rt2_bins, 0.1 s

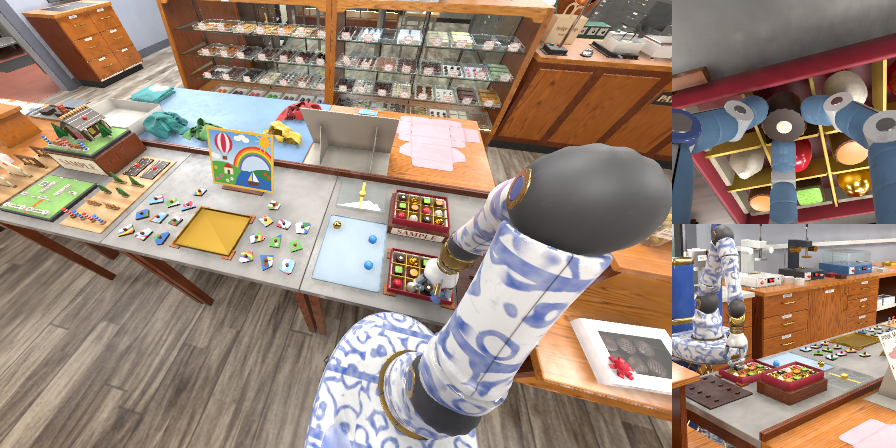R 344 -53 31, 0 0 -100, 70 72 0, 25, tips 0 -20 146, 18 11 146, -18 10 146. Base. Camera 12 168 714, 59 14 -80, 23 -97 0

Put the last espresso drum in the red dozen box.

0 128 128 128 128 128 128 210 128 126 129 130 129 129 126 129 129 128 128 128
